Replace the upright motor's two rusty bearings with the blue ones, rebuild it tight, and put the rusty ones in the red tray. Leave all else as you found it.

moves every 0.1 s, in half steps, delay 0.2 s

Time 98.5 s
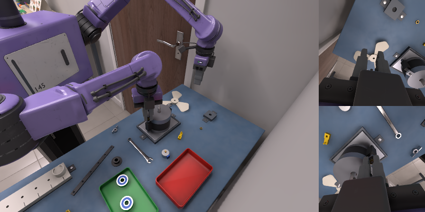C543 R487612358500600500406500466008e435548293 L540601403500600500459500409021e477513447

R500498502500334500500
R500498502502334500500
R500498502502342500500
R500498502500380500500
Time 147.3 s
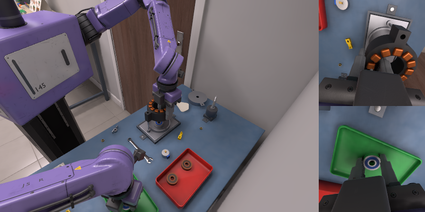C543 R474632292500600500404500528034e401556257 L504612362500600499431501573028e485523438

R494382513 L496568501e517536482
R488354525 L496572501
R477338547 L497552504
R470334566 L495528503504500503500
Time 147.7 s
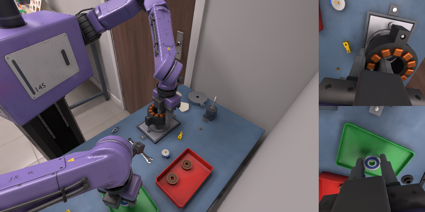C543 R474622293501600500404501528034e400552257 L504620362500600499431501573028e486526436

R462346579
R462370581
R471410562
hold
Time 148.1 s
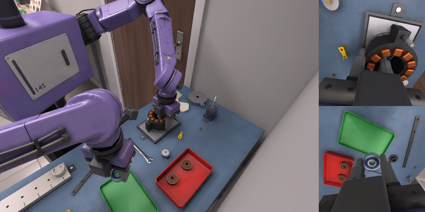C543 R471599302501600500404501528034e398542258 L504625362500600500431500573028e488530435

hold
hold
hold
hold
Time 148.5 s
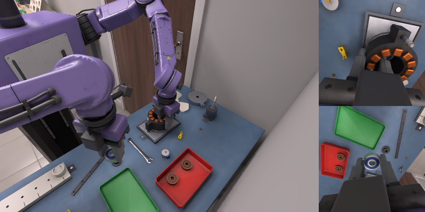C543 R468590308500600500404500528034e399536259 L504626362500600500431500573028e488530434

L498490502502500502500
hold
hold
hold
L498498502500500500514
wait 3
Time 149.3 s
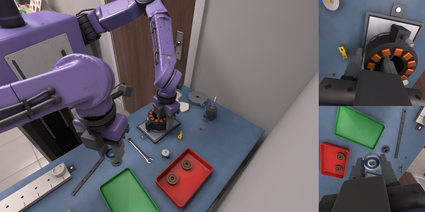C543 R468590308500600500404500528034e399536259 L504625362500600500431500572042e488530434

L500502500
L500484500500500500500
L498458500
L498430500
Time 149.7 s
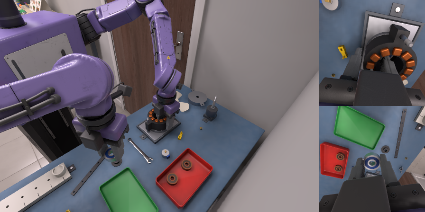C543 R468590308500600500404500528034e399536259 L504625363500600500431500572042e488530434

L500412502
L523406509500516500500e485472532
L553406522500534500500e492490541
L598412538500556500500e503514547
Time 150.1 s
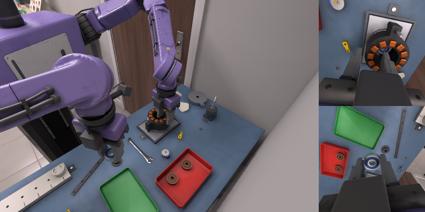C543 R468590308500600500404500528034e399536259 L503616363500600500431500572042e486526436

L632420551500572500500
L659432563500582500500
L674446570500588500500
L680468572500590500500
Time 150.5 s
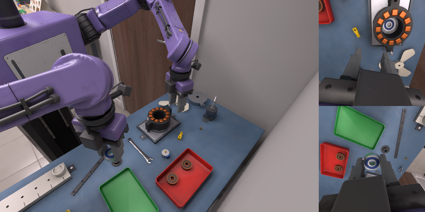C543 R468590308500600500404500528034e399536259 L517603368500600499453501588042e485526442

L681494573500590498500
L657536563500588498500
L624576550500582498500
L580592534500562498500
